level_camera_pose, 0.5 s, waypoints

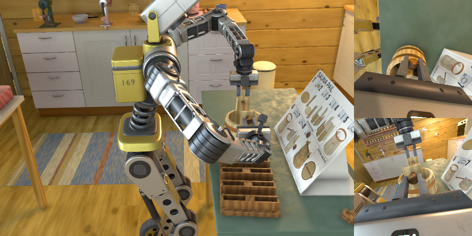R 245 622 1116, 3 1 100, 100 0 -3, 24. L 253 623 1310, 0 100 0, 100 0 -4, 23. Base. Camera 1581, -2 47 88, 100 4 0
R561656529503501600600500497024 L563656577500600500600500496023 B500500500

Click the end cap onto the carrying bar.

R561656532504501600600500496000 L563656577500600500600500496000
